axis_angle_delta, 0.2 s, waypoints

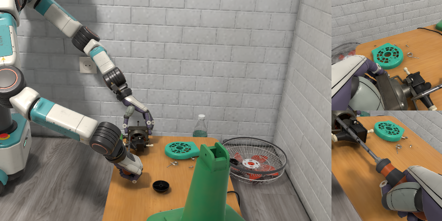R 520 -532 275, -21 20 -96, 96 23 -17, 0, tips 36 77 82, 19 31 74, 6 28 74, -8 26 69, -19 28 64. L 593 -307 331, -14 -46 -88, -98 16 7, 73, tips 16 -7 123, 21 -96 121, 4 -94 123, -13 -93 119, -28 -91 104. Camera 435 -1469 951, 20 89 -41, 98 -20 4

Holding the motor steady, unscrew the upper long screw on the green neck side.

right position: 2.1 0.6 0.0; rotation: -0.15 -0.98 0.14 13.5; thumb: -0.6 0.8 -1.2; index: -0.1 0.0 -0.5; middle: 0.0 0.0 0.0; ring: -0.1 0.0 -0.1; little: 0.1 0.1 0.0
left position: -0.2 0.1 -0.6; rotation: 1.00 -0.06 0.08 0.3; gripper: 5.8; thumb: -0.1 -4.7 -1.4; index: -0.1 2.6 0.2; middle: 0.1 1.7 -0.1; ring: 0.0 0.9 0.1; little: 0.0 0.0 0.0
